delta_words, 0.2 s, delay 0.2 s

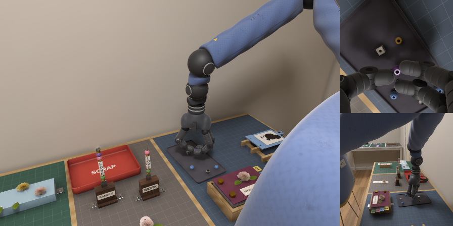R 91 571 781, 0 100 0, 98 0 -20, 2, tips 0 -14 158, 15 14 160, -15 8 159. Camera 609, 0 46 89, 100 1 0

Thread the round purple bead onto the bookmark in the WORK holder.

R left 25 up 58 near 29 cw 3 close 2t500502499i500496498m500500500
